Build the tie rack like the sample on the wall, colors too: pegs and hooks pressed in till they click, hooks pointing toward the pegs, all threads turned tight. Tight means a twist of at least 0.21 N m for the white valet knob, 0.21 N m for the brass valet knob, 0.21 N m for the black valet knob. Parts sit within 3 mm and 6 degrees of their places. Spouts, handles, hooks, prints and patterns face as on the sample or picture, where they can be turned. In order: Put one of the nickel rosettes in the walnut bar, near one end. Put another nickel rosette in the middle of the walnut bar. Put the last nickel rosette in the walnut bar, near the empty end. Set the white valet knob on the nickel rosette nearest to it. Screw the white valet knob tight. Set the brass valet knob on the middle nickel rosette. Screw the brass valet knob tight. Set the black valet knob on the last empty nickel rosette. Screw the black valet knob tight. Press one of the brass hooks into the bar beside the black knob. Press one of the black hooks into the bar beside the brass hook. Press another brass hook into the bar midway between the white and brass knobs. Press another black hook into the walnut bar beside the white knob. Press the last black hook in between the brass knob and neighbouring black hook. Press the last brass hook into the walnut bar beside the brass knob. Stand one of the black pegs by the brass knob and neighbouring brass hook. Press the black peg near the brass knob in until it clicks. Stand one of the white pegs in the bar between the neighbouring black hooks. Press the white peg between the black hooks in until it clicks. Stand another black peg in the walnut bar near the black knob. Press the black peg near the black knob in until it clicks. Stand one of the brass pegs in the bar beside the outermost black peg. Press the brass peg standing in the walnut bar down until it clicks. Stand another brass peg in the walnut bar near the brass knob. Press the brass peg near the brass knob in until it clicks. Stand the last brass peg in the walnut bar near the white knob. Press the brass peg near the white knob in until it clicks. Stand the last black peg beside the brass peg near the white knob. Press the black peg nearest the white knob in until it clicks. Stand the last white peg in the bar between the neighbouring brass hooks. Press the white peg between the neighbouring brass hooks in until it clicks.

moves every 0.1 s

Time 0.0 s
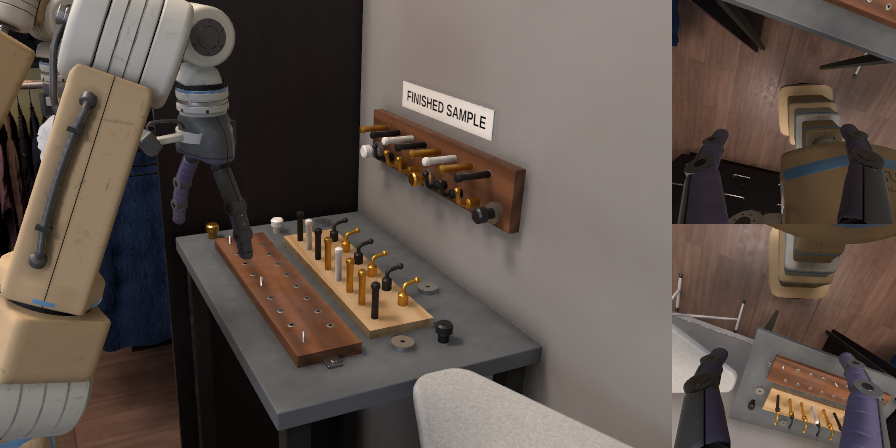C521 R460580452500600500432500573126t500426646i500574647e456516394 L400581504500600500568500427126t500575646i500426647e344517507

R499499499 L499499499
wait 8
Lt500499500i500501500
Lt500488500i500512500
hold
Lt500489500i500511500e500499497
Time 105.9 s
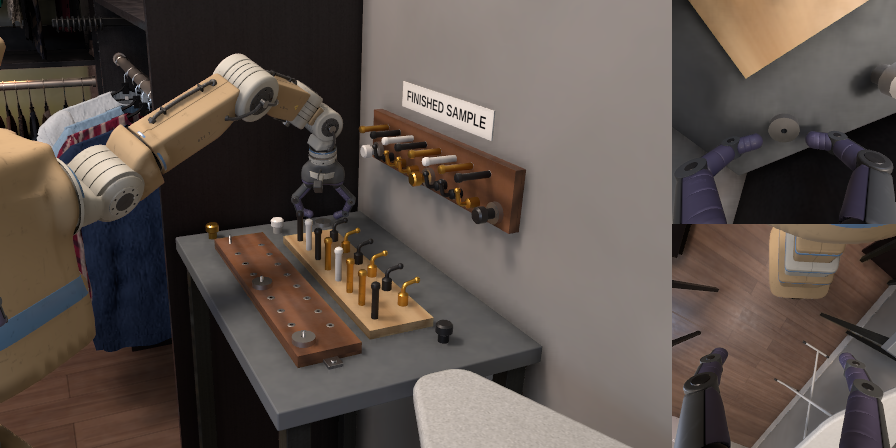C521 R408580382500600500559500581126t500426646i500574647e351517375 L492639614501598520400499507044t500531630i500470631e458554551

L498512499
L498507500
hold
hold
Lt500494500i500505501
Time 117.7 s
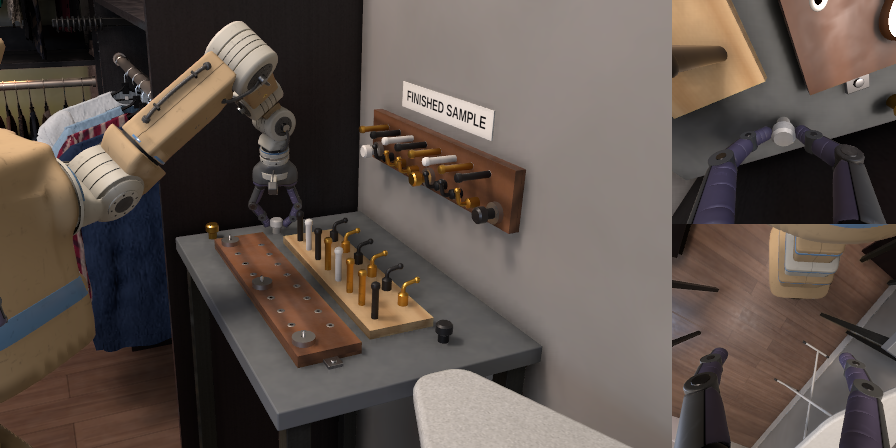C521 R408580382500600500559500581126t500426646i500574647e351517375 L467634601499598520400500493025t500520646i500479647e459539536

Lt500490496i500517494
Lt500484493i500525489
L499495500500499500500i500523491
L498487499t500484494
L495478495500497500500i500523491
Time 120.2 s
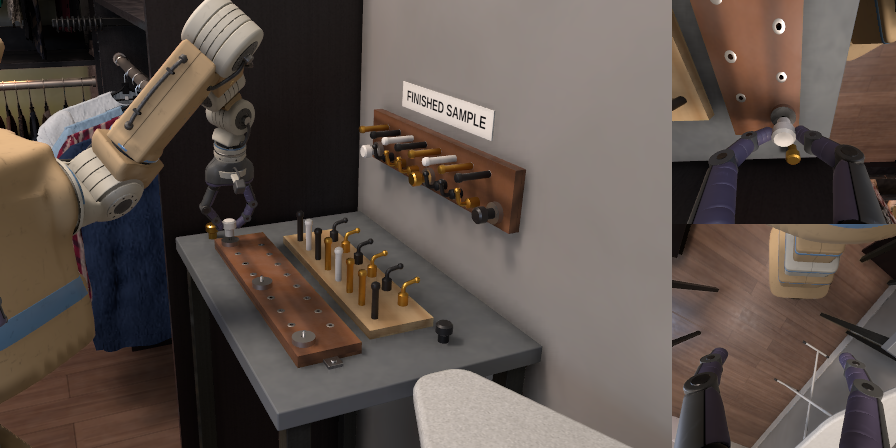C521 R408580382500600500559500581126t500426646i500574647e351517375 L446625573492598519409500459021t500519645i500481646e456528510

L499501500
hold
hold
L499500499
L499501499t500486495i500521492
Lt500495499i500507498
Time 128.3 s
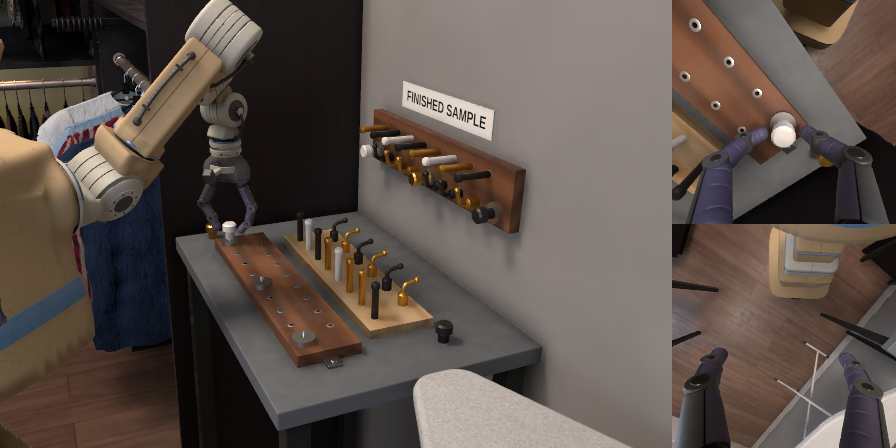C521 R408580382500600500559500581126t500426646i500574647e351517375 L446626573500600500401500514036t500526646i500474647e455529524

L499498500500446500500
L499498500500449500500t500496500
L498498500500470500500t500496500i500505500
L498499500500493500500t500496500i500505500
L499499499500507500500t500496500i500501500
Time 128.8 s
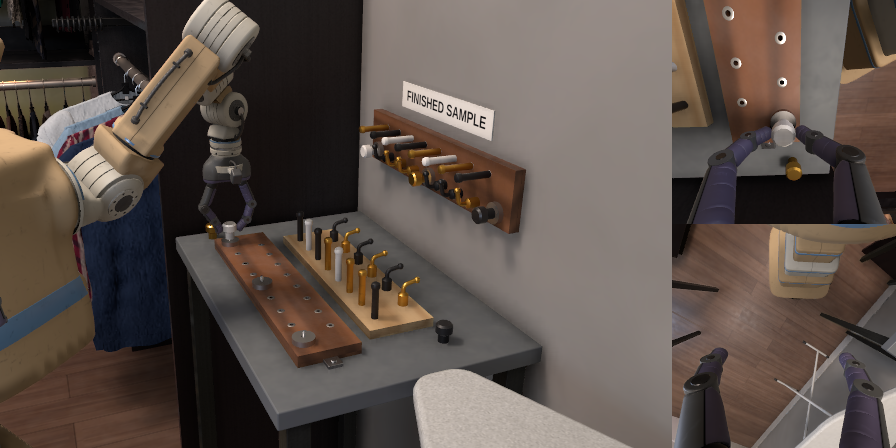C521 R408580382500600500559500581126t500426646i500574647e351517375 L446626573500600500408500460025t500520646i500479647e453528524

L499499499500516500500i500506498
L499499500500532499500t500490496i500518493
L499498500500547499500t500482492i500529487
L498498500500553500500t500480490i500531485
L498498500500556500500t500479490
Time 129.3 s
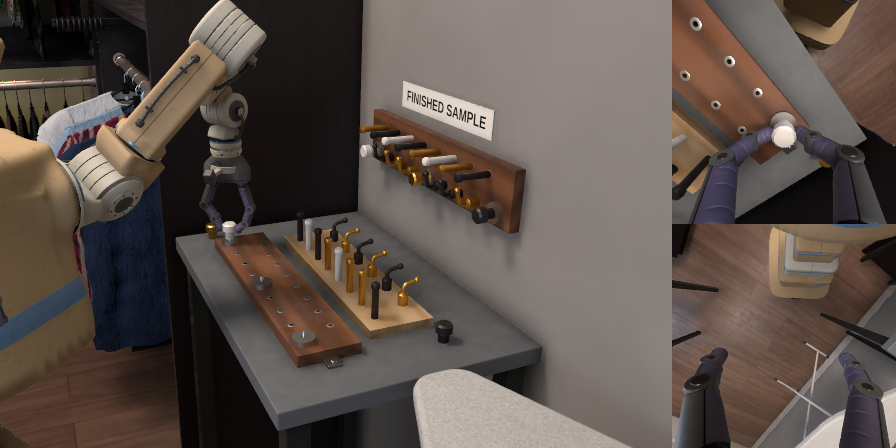C521 R408580382500600500559500581126t500426646i500574647e351517375 L446626573500600500406500534021t500519645i500481646e456530524

L499498500500555499500t500479491
L499498500500554499500
L499498500500555500500
L499498500500556500500
L499498499500555500500
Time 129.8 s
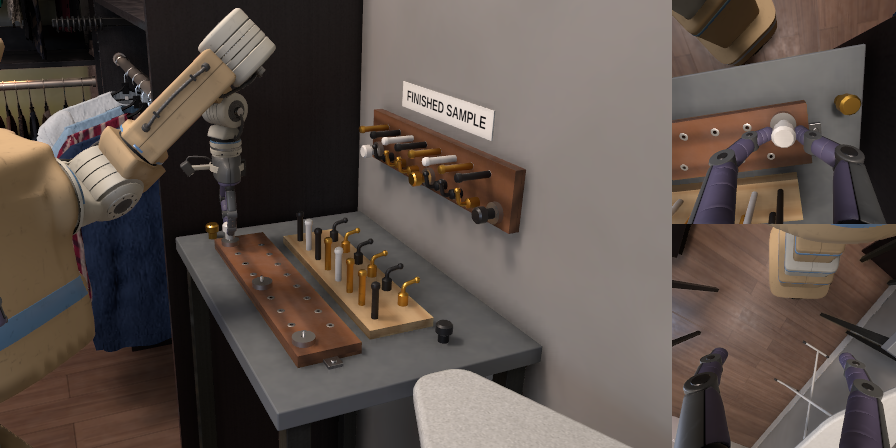C521 R408580382500600500559500581126t500426646i500574647e351517375 L446626573500600500481500598021t500519645i500481646e459533524

L499498499500555499500
L499498499500555499500
L499498499500555499500e504503499
L499498499500554500500
L499498499500555500500
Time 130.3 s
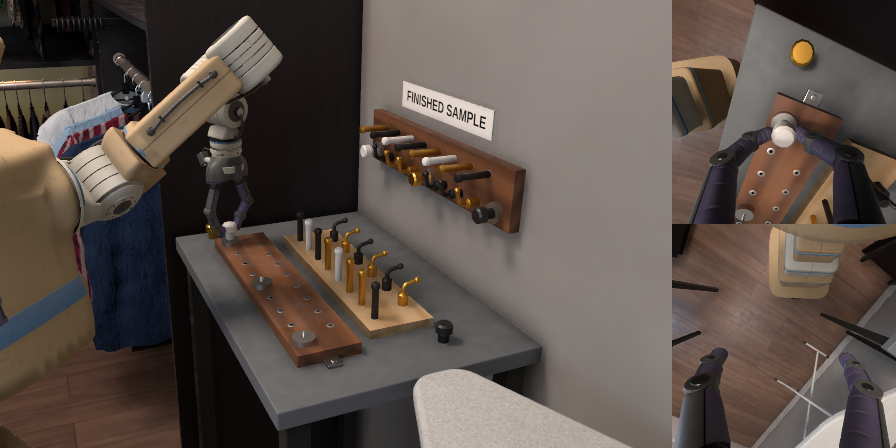C521 R408580382500600500559500581126t500426646i500574647e351517375 L446627573500600500574500567021t500519645i500481646e462536524

L499498499500556500500
L498498499500555499500
L498498499500554499500
L498497499500554500500
L498497499500555500500
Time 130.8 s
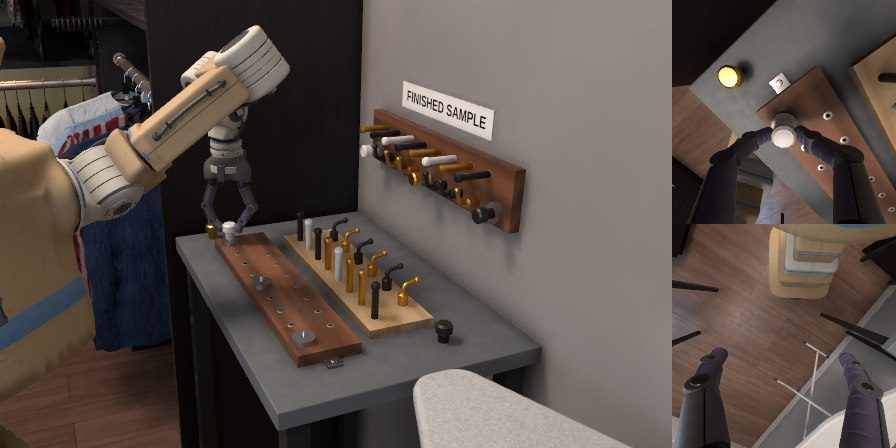C521 R408580382500600500559500581126t500426646i500574647e351517375 L446626573500600500595500470021t500519645i500481646e464540525

L498498499500556500500e502503501
L498498499500554500500e496495499
L498497499500554500500
L498497499500555500500
L498498500500555500500e502502501
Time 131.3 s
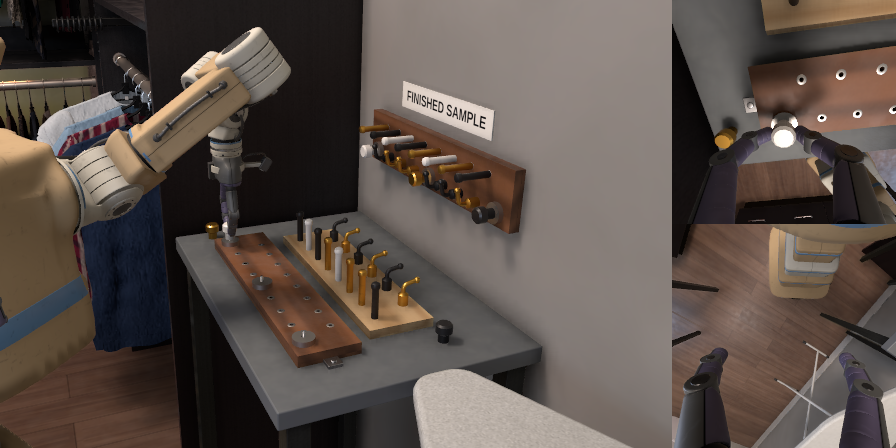C521 R408580382500600500559500581126t500426646i500574647e351517375 L446627573500600500523501403021t500519645i500481646e465540524

L498497500499554500500
L498497500499551500500e500500501
L498498500500532500500
L498497500500511499500
hold
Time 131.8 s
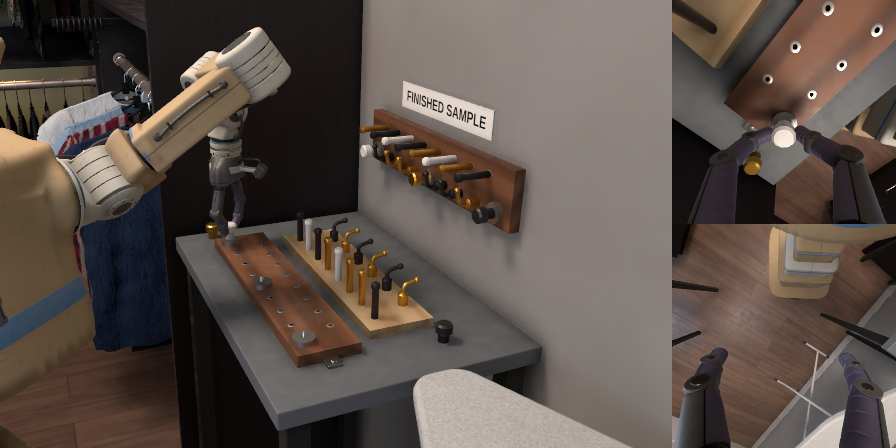C521 R408580382500600500559500581126t500426646i500574647e351516375 L446627573501600500464500407021t500519645i500481646e465540525

L498497500500500500500
Lt500484493i500524490
L498497500500499500500t500495498i500508497
L498497500500497500500t500501500i500499500
L498498500500494500500t500503500i500497500
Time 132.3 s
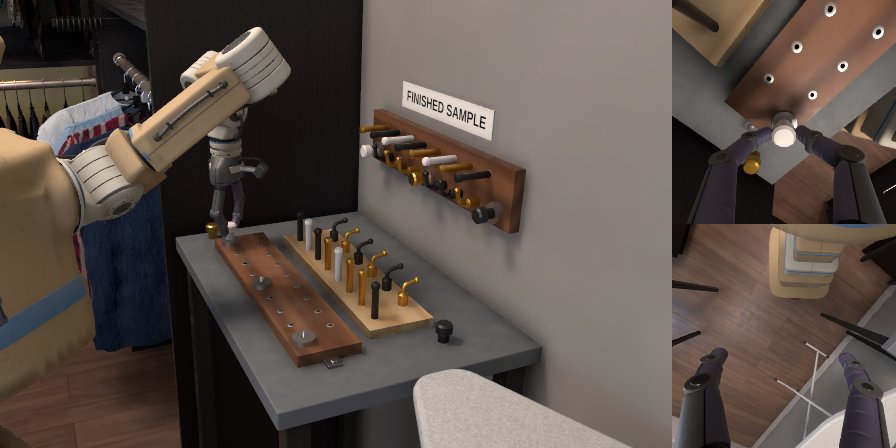C521 R408580382500600500559500581126t500426646i500574647e351516375 L446626573500600500467500405024t500521646i500480646e465540525

L498498500500488500500t500505500i500495500
L499498499500471500500t500506500i500494500
L499498499500454500500t500504500i500496500
L499499499500447500500e495493498
L499499500500445500500
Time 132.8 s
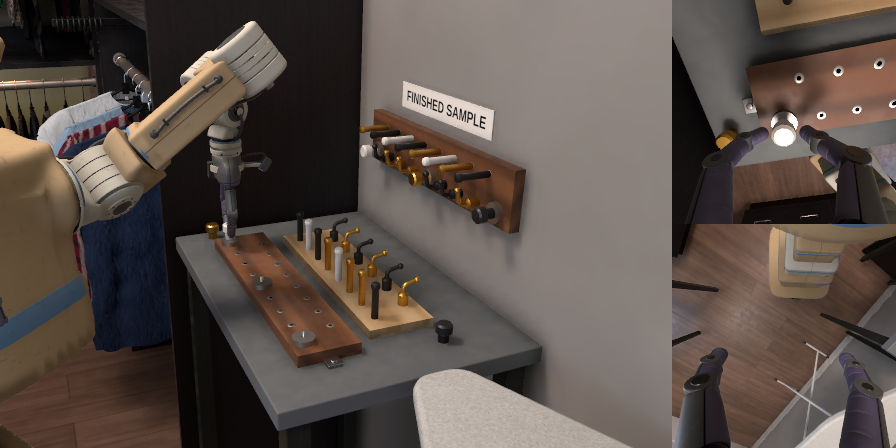C521 R408580382500600500559500581126t500426646i500574647e351516375 L446626573500600500537500407035t500526646i500474646e463538525

L498498500500445500500
L499498500500443500500
L499499500500444500500
L499499499500444500500
L498498499500444500500
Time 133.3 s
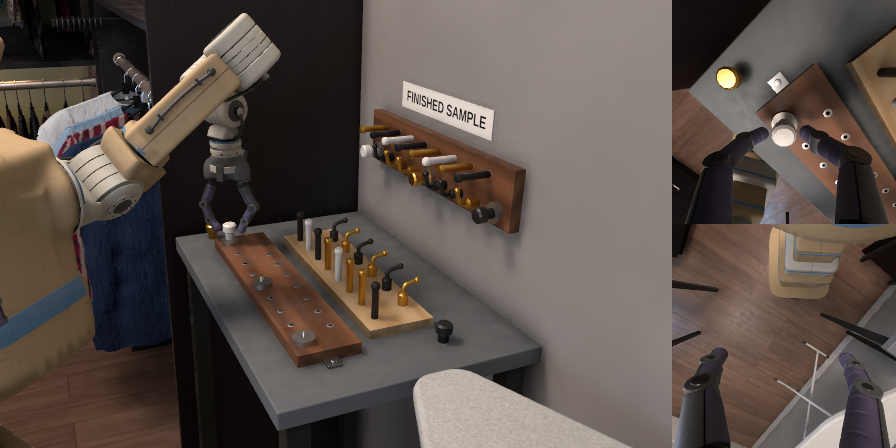C521 R408580382500600500559500581126t500426646i500574647e351516375 L446626573500600500599500487035t500526646i500474646e461535524

L499498500500446500500e494493498
L499499500500445500500
L498499500500445501500
L499498500500445501500
L499498500500444500500
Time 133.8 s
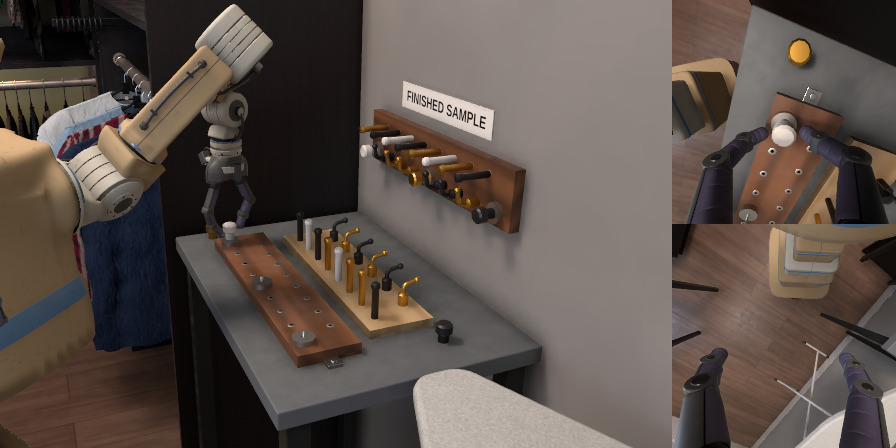C521 R408580382500600500559500581126t500426646i500574647e351516375 L446626573500600500561500579035t500526646i500474646e458532524

L498498499500445500500
L498499499500446500500
L499499500500446500500e493494499
L499498500500445500500
L499498500500444500500
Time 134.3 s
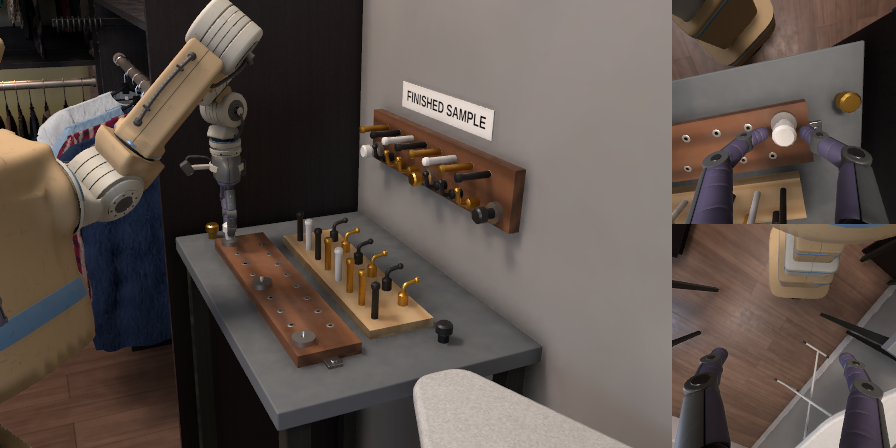C521 R408580382500600500559500581126t500426646i500574647e351517375 L446626573501600500463500593035t500526646i500474646e454529524

L499499500500444501500e504502499
L499499500500444501500
L498498500500445500500
L498498500500445499500e500500500
L498498500500445500500t500496500i500505500e505504500
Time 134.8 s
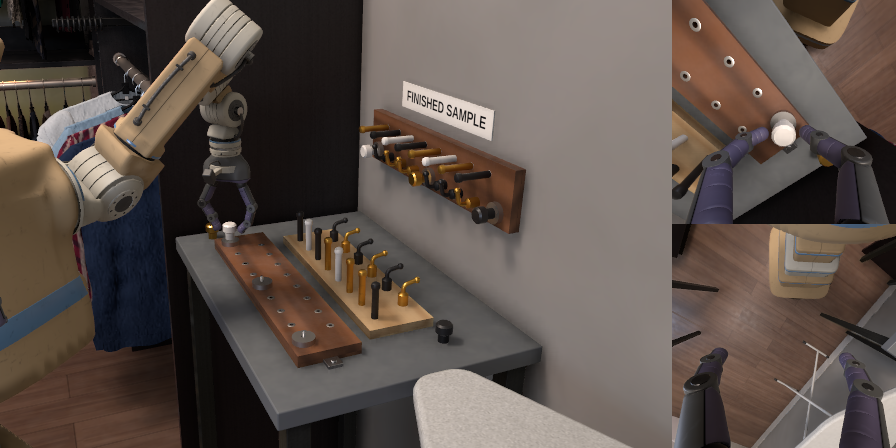C521 R408580382500600500559500581126t500426646i500574647e351517375 L446626573500600500401500514035t500526646i500474646e454529524

L499499500500446500500
L499499500500448500500t500496500
L498498499500469500500t500496500i500505500
L499498499500493500500t500496500i500505500
L499499500500507500500t500496501i500501500
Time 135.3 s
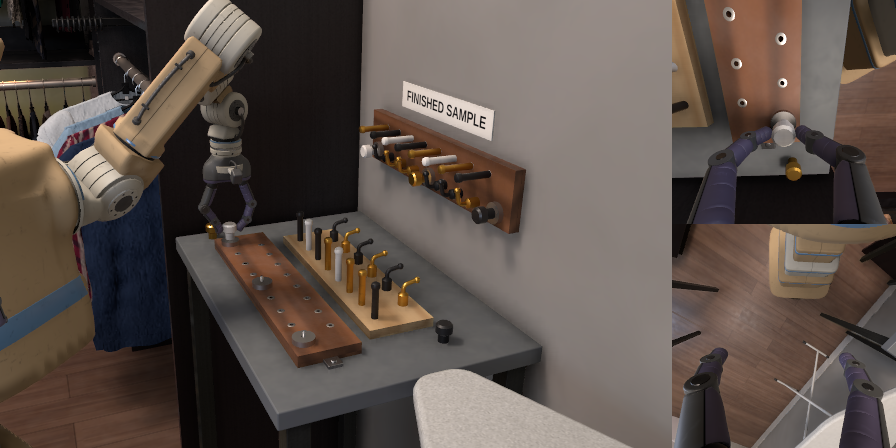C521 R408580382500600500559500581126t500426646i500574647e351516375 L446626573500600500408500460025t500521646i500479647e454529524

L499499500500516499500t500497499i500507498
L498499500500532499500t500489495i500519492
L498499500500547500500t500481491i500529486
L499498500500554500500t500480491i500530485
L499498500500556500500t500480491i500530485
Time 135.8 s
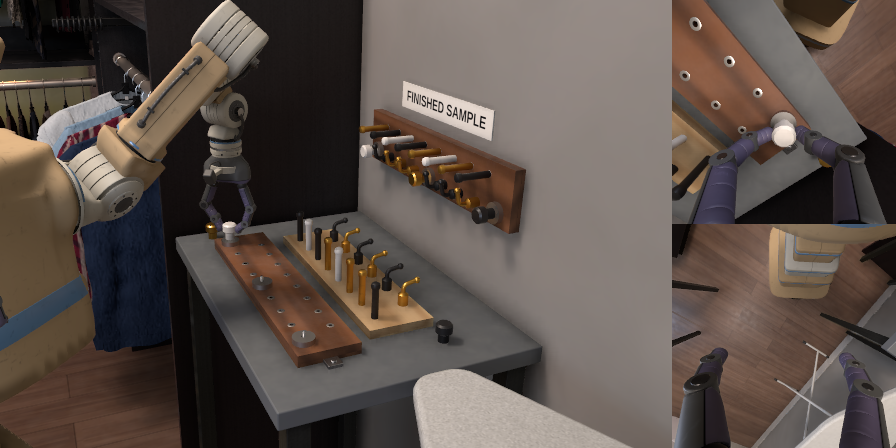C521 R408580382500600500559500581126t500426646i500574647e351517375 L446626573500600500405500532021t500519645i500482646e456531524

L498498500500555500500i500530486
L498498500500556500500
L499498500500555499500
L499497500500555499500
L499497500500555500500
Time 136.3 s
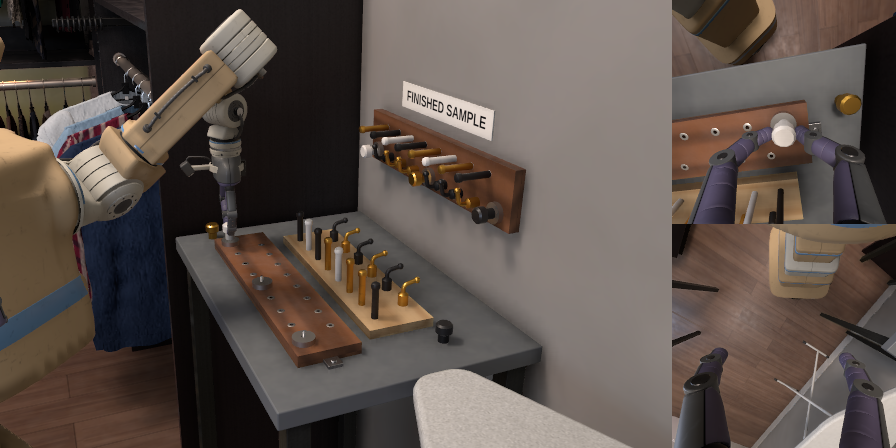C521 R408580382500600500559500581126t500426646i500574647e351516375 L446626573500600500480500598021t500519645i500482646e460534524

L499498500500555500500e504503499
L499498499500556499500
L499498499500556499500
L499498499500555500500
L499497499500555500500
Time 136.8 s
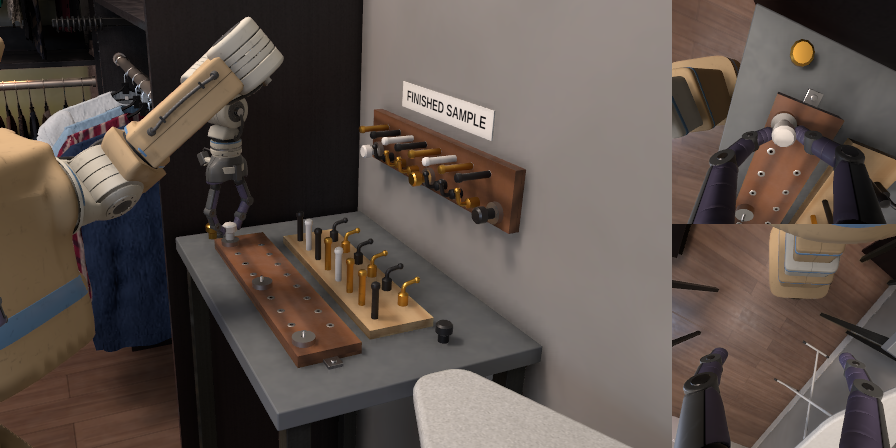C521 R408580382500600500559500581126t500426646i500574647e351516375 L446627573500600500575500567021t500519645i500482646e462537524

L499497499500555499500
L498498499500554499500
L498498499500555500500
L499497499500556500500
L498497499500556499500
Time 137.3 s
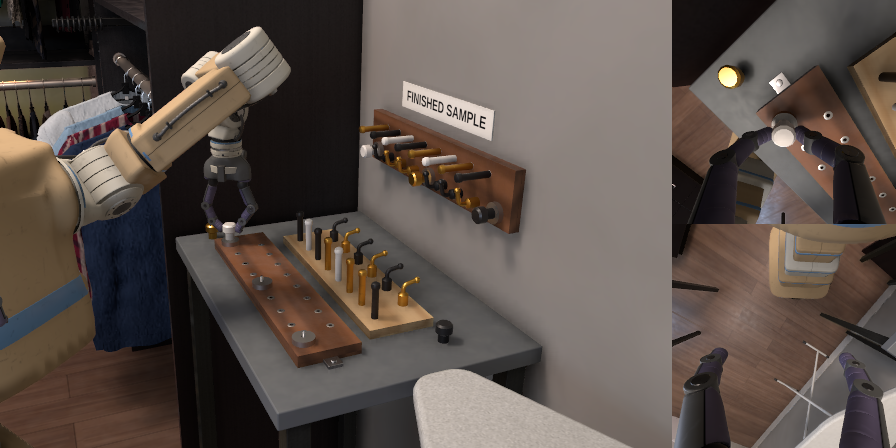C521 R408580382500600500559500581126t500426646i500574647e351516375 L446627573500600500595500470021t500519645i500482646e465540525

L498498499500555499500e498497500
L498497499500554500500e495493498
L498497499500555500500
L498497499500554500500
L498497499500556500500
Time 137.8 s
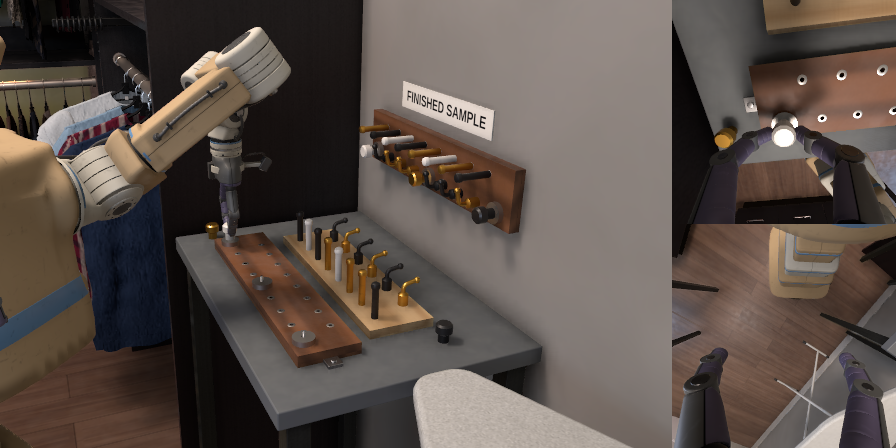C521 R408580382500600500559500581126t500426646i500574647e351516375 L446627573500600500523500403021t500519645i500482646e465540524

L498497499500555500500e497496500
L498497500499550500500
L498497500499532500500
L498497500500512500500
hold
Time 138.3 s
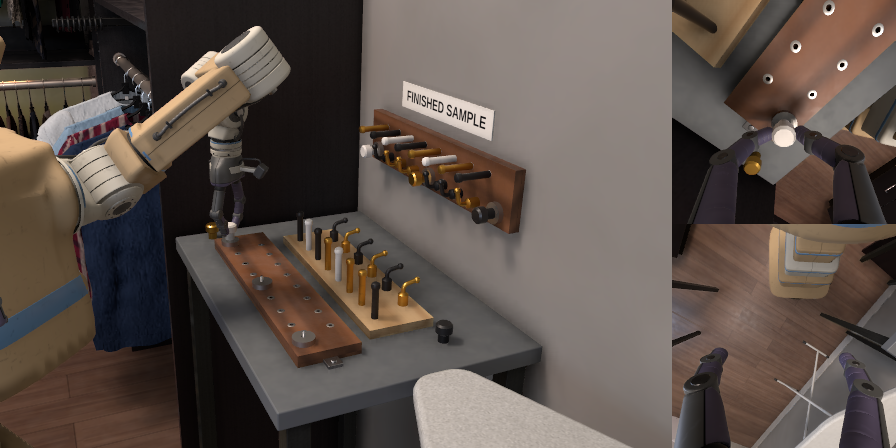C521 R408580382500600500559500581126t500426646i500574647e351516375 L446627573500600500465500406021t500519645i500482646e465540525

L498497500500500500500
Lt500484494i500523490
L498497500500499500500t500495498i500508497
L498497500500497500500t500501500i500499500
L498498500500494500500t500503500i500497500
L498498500500488500500t500505500i500495500e497496499
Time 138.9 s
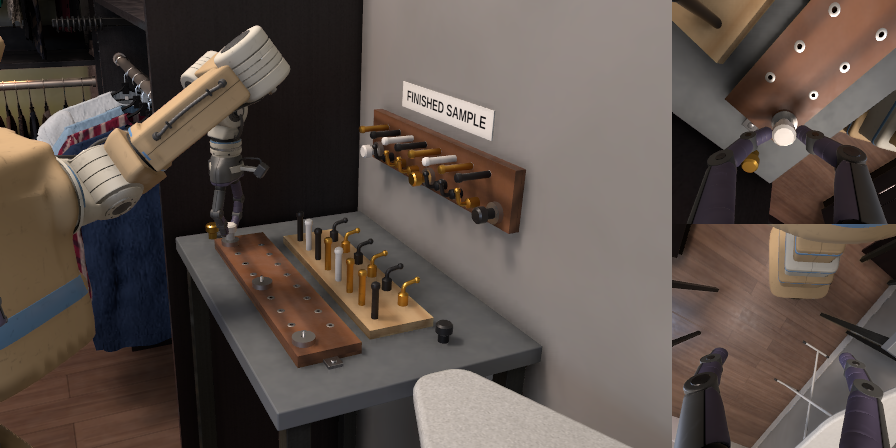C521 R408580382500600500559500581126t500426646i500574647e351516375 L446626573500600500472500404026t500522646i500479646e465540525

L499498499500471500500t500506500i500494500
L499498499500454500500t500504500
L499499500500446500500
L499499500500444500500i500499500
L499499499500444500500
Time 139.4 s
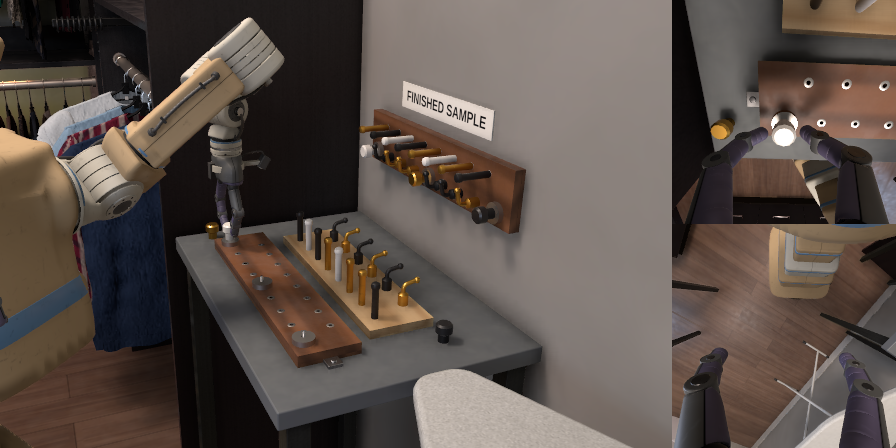C521 R408580382500600500559500581126t500426646i500574647e351516375 L446626573500600500557500418036t500526646i500474647e462537524

L498498499500445500500
L498498500500445500500e494493498
L499498500501444500500
L499498500501445500500
L499499500500445500500
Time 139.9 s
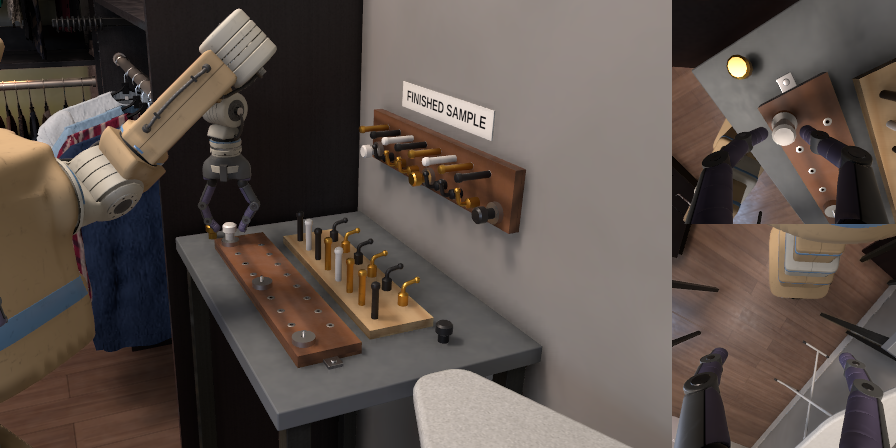C521 R408580382500600500559500581126t500426646i500574647e351517375 L446626573500600500600500508036t500526646i500474647e460534524

L499499500500446500500
L499498499500445500500
L498498499500444500500e493493499
L498499500500444500500
L498499500500444500500
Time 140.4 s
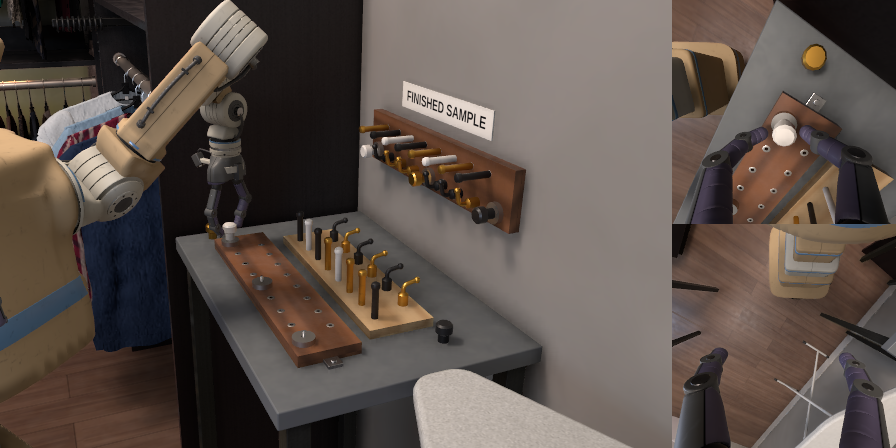C521 R408580382500600500559500581126t500426646i500574647e351517375 L446626573500600500544500590036t500526646i500474647e456531524

L499498500500444500500
L499498499500445500500
L499498500500444500500
L499499500500445500500e502501500
L499499500500444500500
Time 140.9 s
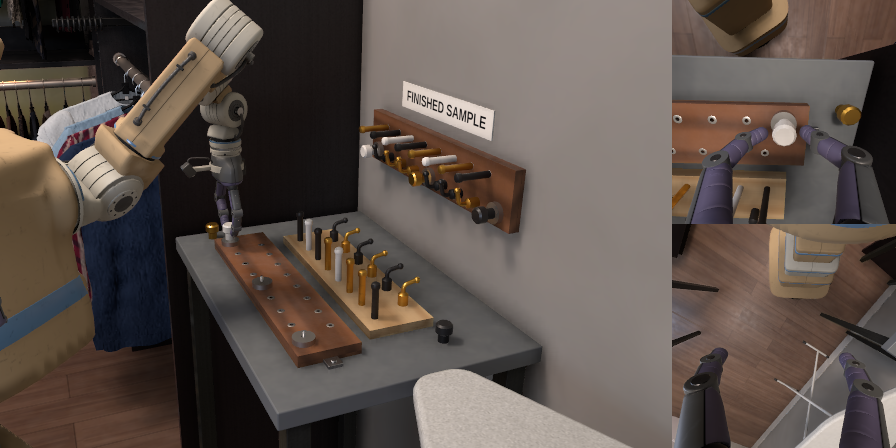C521 R408580382500600500559500581126t500426646i500574647e351516375 L446626573500600500444500583036t500526646i500474647e455529524

L498499500500445500500
L498498500500445500500e502502500
L499498500500444500500
L499499500500445500500t500496500i500505500
L498499500500445500500
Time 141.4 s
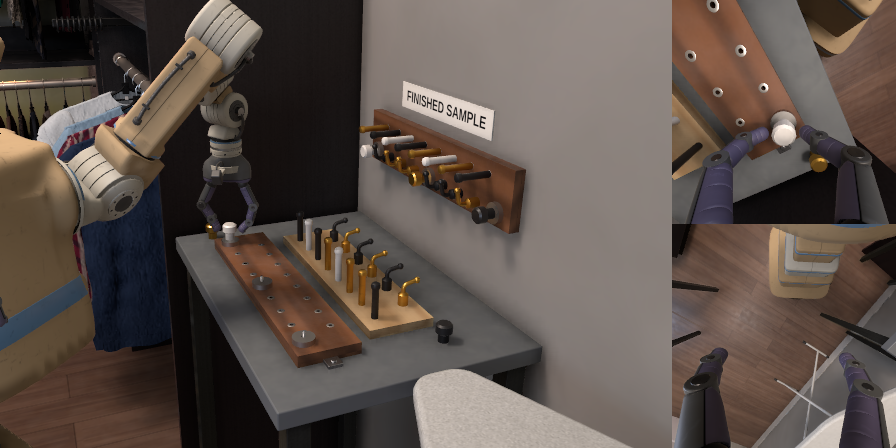C521 R408580382500600500559500581126t500426646i500574647e351516375 L446626573500600500400500494033t500525646i500476647e454529524

L498498499500448500500i500505500
L499498499500469500500t500496500i500505500
L499498500500492499500i500501500
L499498500500507499500t500496501
L499499500500516500500t500498499i500506498
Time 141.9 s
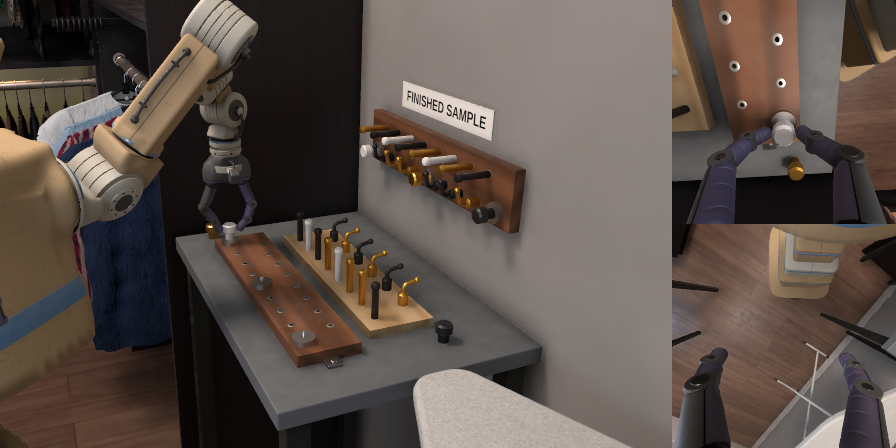C521 R408580382500600500559500581126t500426646i500574647e351516375 L446626573500600500406500466026t500521646i500478647e453527524

L499499500500532500500t500490496i500519493
L499499500500547500500t500482492i500529487
L498498500500554500500t500479491i500530486
L498498500500554499500
L498498500500554499500i500529486
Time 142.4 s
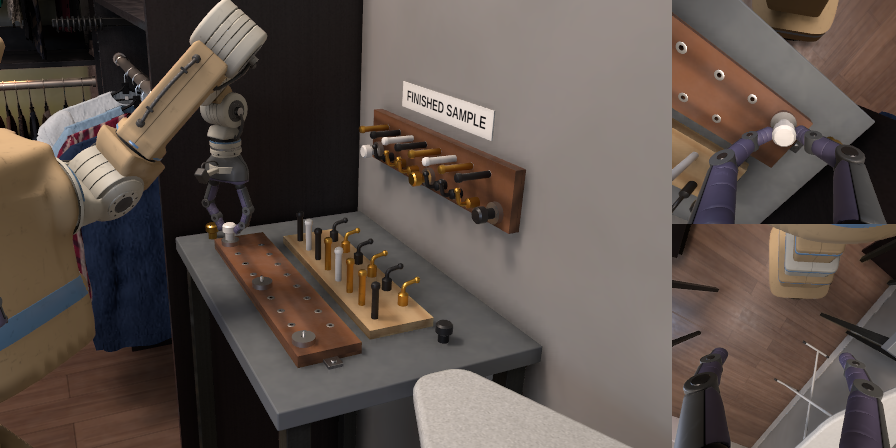C521 R408580382500600500559500581126t500426646i500574647e351516375 L446626573500600500415500552021t500519645i500482646e456530524

L498498500500555500500
L499498500500555500500
L499498500500554500500
L499498500500556500500
L499498500500555499500
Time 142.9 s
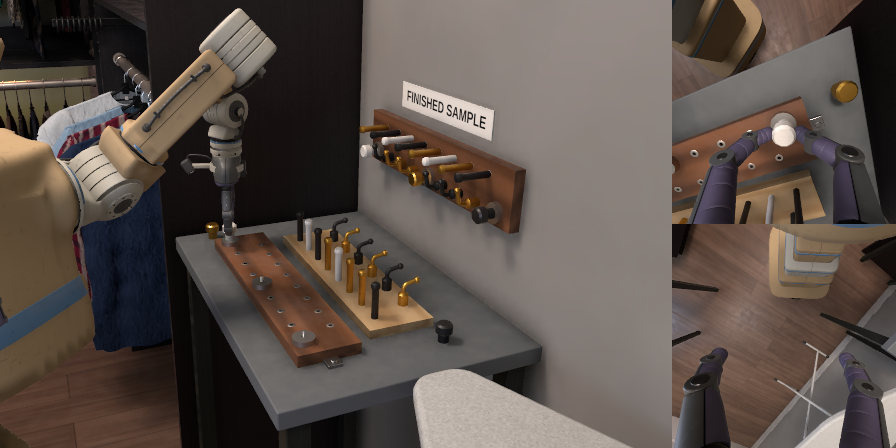C521 R408580382500600500559500581126t500426646i500574647e351516375 L446626573500600500501500600021t500519645i500482646e460534524

L499498500500555499500
L499498499500555500500
L499498499500556500500
L499498499500555499500e502503500
L499498499500555499500
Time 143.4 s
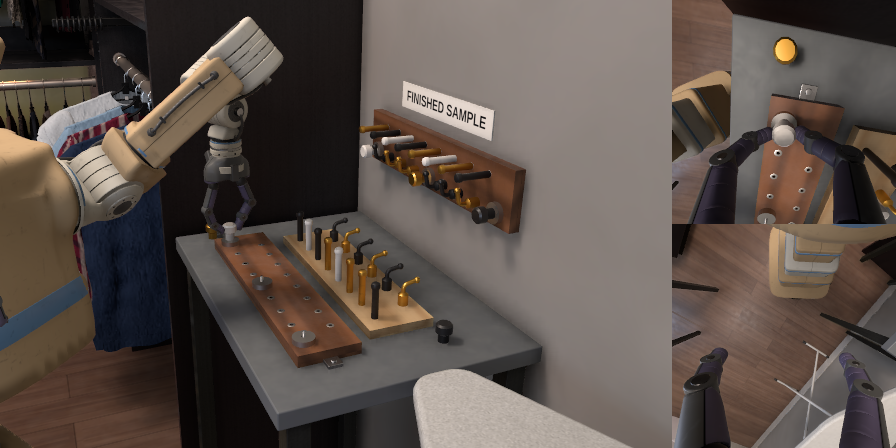C521 R408580382500600500559500581126t500426646i500574647e351517375 L446626573500600500586500550021t500519645i500482646e462536524

L499498499500555500500
L499498499500555500500
L498498499500556500500
L498498499500555500500
L498497499499554500500
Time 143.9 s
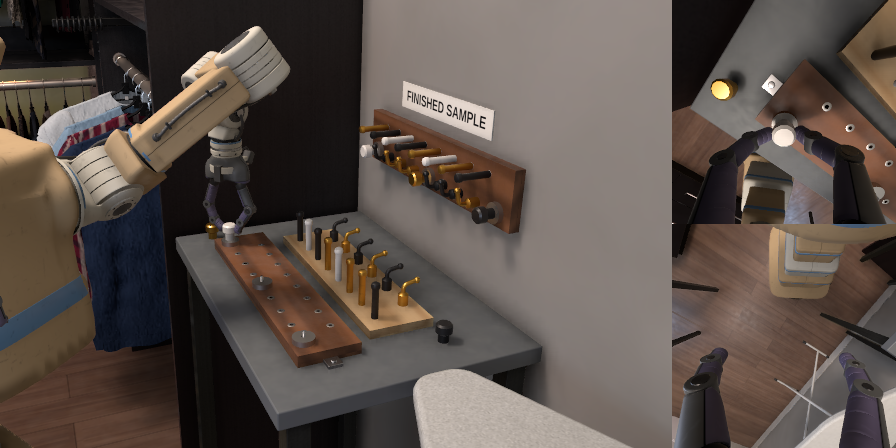C521 R408580382500600500559500581126t500426646i500574647e351517375 L446627573500600500587500450021t500519645i500482646e465540524

L498497499499555499500e500501502
L498498499500554499500e496494499
L498498499500554500500
L498497499500555500500
L498497500500555500500
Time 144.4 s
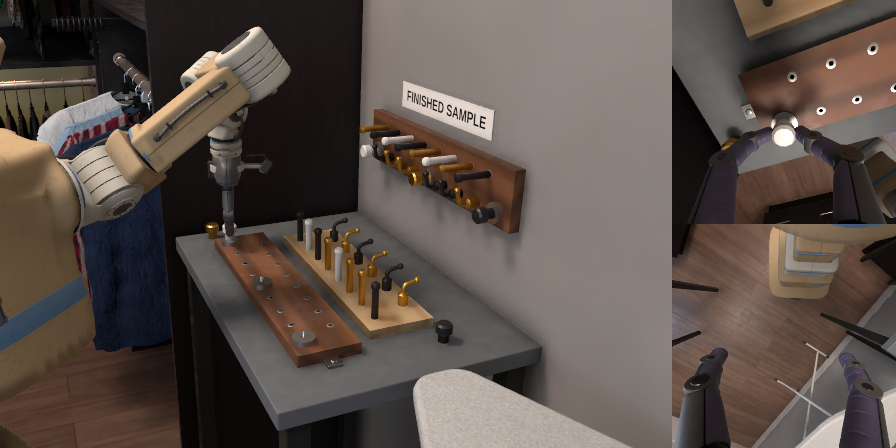C521 R408580382500600500559500581126t500426646i500574647e351517375 L446627573500600500502500400021t500519645i500481646e465540525

L498498500500552500500
L498497500500531500500
L498497500500512500500
hold
hold
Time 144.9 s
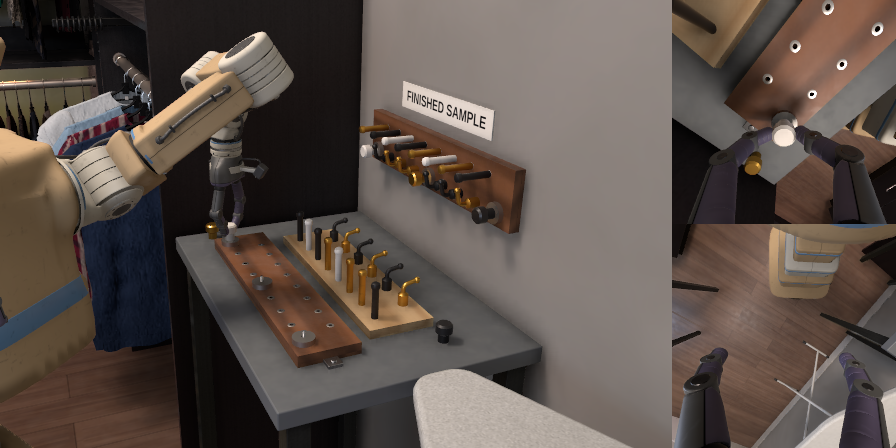C521 R408580382500600500559500581126t500426646i500574647e350517375 L446627573500600500464500407021t500519645i500482646e466542525

L498497500500498500500t500484494i500523491
L498497500500497500500t500495498i500508498
L498497500500494500500t500501500i500499500e498496499
L498498500500488500500t500503500i500497500
L498498499500472500500t500504500i500495500
